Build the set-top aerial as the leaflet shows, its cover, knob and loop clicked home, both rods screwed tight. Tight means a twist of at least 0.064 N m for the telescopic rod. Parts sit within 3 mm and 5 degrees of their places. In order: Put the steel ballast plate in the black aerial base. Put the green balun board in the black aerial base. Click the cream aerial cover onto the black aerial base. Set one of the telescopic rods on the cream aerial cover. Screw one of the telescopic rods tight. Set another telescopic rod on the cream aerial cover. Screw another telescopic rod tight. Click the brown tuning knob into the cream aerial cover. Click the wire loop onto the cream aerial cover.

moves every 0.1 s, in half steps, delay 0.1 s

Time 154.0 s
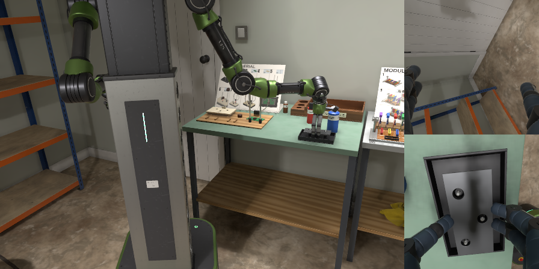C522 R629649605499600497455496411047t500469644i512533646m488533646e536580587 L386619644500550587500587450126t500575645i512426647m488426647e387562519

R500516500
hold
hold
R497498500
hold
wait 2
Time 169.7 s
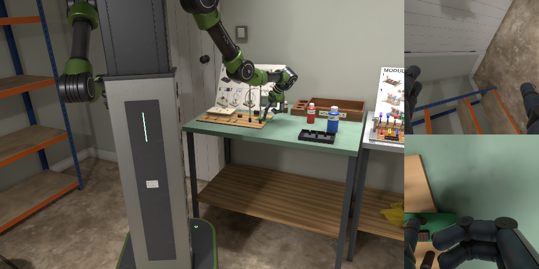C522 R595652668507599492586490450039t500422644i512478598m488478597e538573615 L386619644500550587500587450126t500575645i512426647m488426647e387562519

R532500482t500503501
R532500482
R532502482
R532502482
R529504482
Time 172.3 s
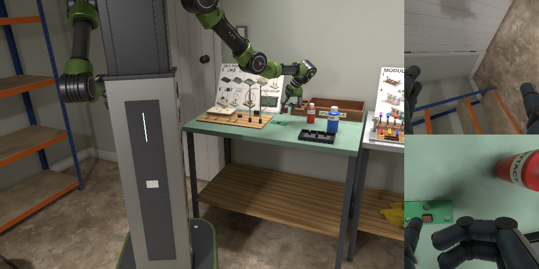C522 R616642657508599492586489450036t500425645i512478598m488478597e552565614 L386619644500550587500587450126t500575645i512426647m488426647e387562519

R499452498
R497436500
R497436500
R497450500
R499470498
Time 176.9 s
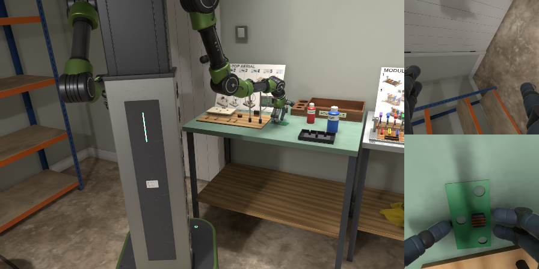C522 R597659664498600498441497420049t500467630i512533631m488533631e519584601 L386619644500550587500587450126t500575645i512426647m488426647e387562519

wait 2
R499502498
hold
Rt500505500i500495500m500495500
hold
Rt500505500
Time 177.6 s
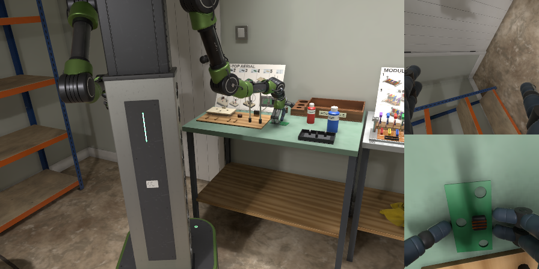C522 R597659665499600498441498419047t500467630i512532631m488532631e519584601 L386619644500550587500587450126t500575645i512426647m488426647e387562519

Rt500505500i500495500m500495500
Rt500505500i500495499m500495499
Rt500505500i500499499m500500499
Rt500505500i500500499m500500499
Rt500502499i500498499m500498499
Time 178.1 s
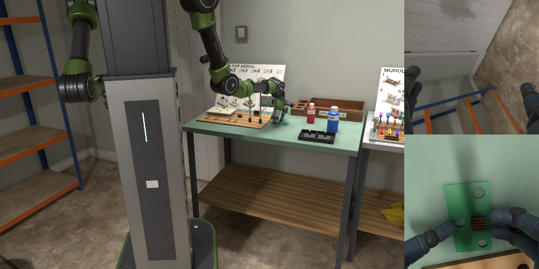C522 R597659664499600498441498420038t500473630i512528631m488528631e519584601 L386619644500550587500587450126t500575645i512426647m488426647e387562519

Rt500503498i500495498m500495498
R497496500t500505498i500492498m500492498
R497488500t500506498
R497480500
R499476498t500507497i500494498m500494498
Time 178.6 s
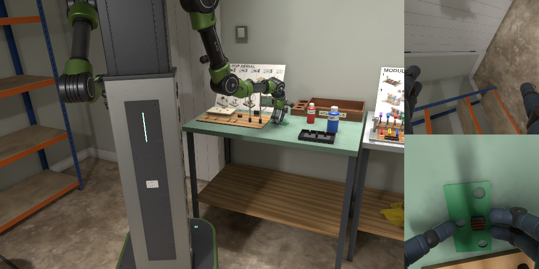C522 R597659664499600498441498420037t500473629i512528631m488528631e519585601 L386619644500550587500587450126t500575645i512426647m488426647e387562519

R499482498
hold
hold
hold
R509494491500496500500
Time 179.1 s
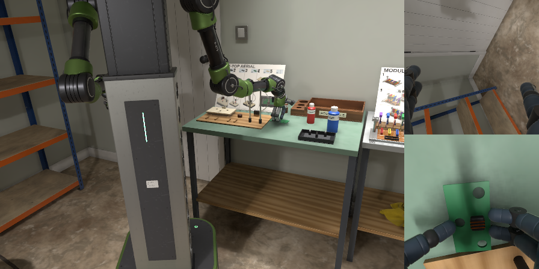C522 R597656664499600498441498420037t500473630i512527631m488527631e519585601 L386619644500550587500587450126t500575645i512426647m488426647e387562519

R519488482502490499500
R535478466504472495500
R547472452505452489500
R556468444507426483500
R557466442507404475500
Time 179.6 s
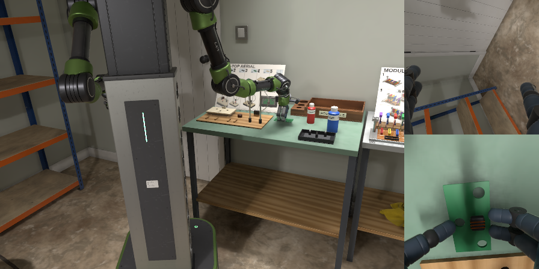C522 R603653659502600499456500410037t500473630i512527631m488527631e520585599 L386619644500550587500587450126t500575645i512426647m488426647e387562519

R552468446504390470500
R547472449500386468500
R541476454494384467500
R539478455490384468500
R535480456482384468500
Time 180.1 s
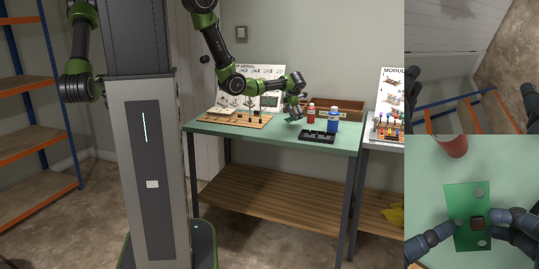C522 R613647648520598509533501406037t500473630i512527631m488527631e527583596 L386619644500550587500587450126t500575645i512426647m488426647e387562519

R534482454478386469500
R529484455472386471500
R528484453468388471500
R528484453463388475500
R527486452459388477500
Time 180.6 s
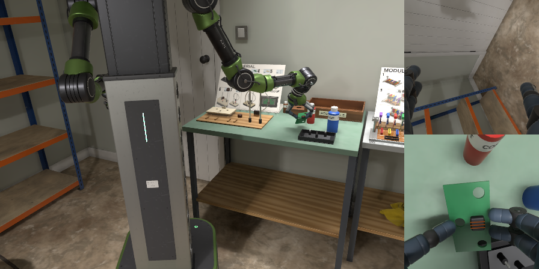C522 R621644638532594514589475462037t500473630i512527631m488527631e536579597 L386619644500550587500587450126t500575645i512426647m488426647e387562519

R526488450456388482500
R525490448454390486500
R522490445453390492500
R522492441452390497500
R521492436453394506500t500508496
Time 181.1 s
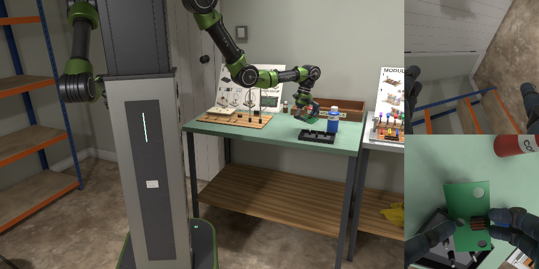C522 R626642627532594512583466545037t500473630i512527631m488527631e541576600 L386619644500550587500587450126t500575645i512426647m488426647e387562519

R519492430457402516500
R516492425466426529500
R513496422475452537500
R508508428484478536500
R503522439490492531500
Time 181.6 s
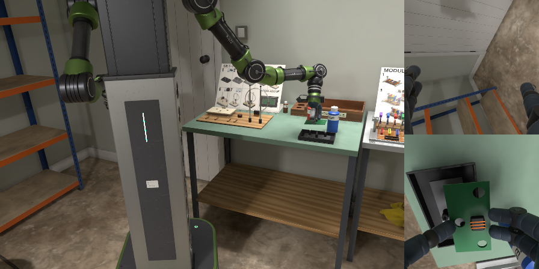C522 R629641612511599502547493588037t500473629i512527631m488527631e549571601 L386619644500550587500587450126t500575645i512426647m488426647e387562519

R498532460494498519500
R498532480
R497522492
hold
hold
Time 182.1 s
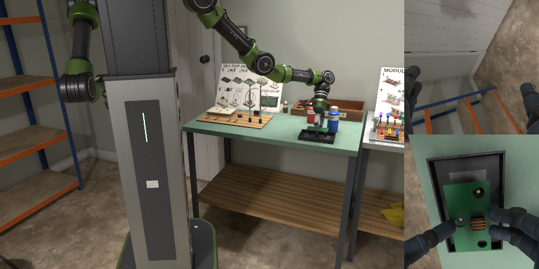C522 R629647605499600499545502589037t500473629i512527631m488527631e558564601 L386619644500550587500587450126t500575645i512426647m488426647e387562519

hold
R500508500501500502500
R500516500
R500520500
R499522498
R499522498
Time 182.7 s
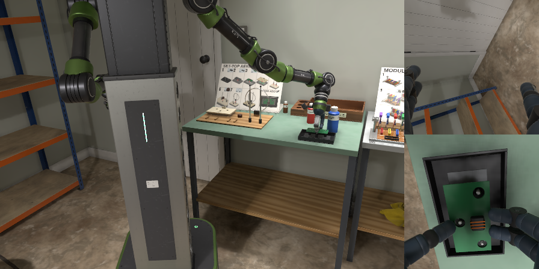C522 R629650605498600499545502589037t500473629i512527631m488527631e561561602 L386619644500550587500587450126t500575645i512426647m488426647e387562519

R497524500
R498522501e544448513
R496518501e550440516
Re541448513
R496504501
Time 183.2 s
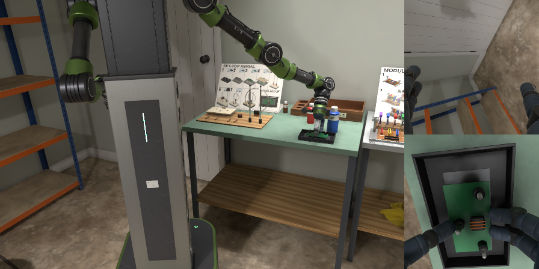C522 R629655605498600499545502589038t500473629i512527631m488527631e568553603 L386619644500550587500587450126t500575645i512426647m488426647e387562519

R496500501500500500500
hold
hold
Rt500506497i500496499m500496499e492516499
Rt500502499i500499500m500499500e482528495
